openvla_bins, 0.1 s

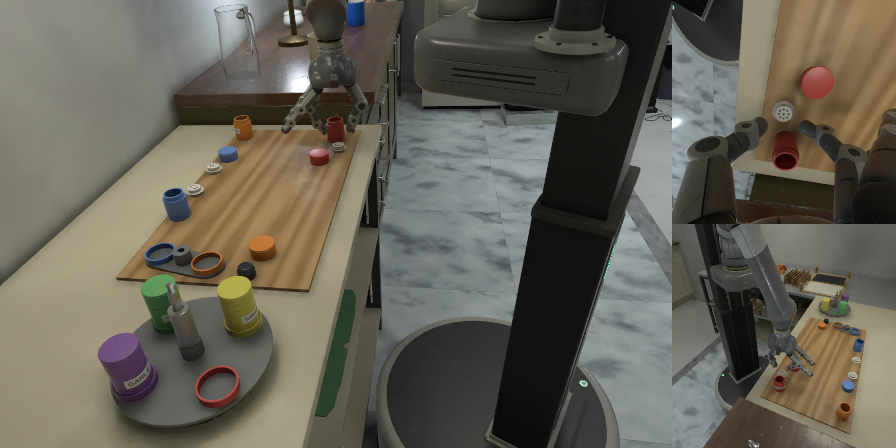R 2 -247 1169, 8 83 56, -100 6 4, 42, tips 0 -34 176, 30 124 157, 0 31 178, -30 124 158. Base. Camera 533, -8 -82 -56

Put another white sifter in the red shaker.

128 132 130 128 128 128 70 128 128 128 128 128 128 128 128 128 128 128 128 128 128 128
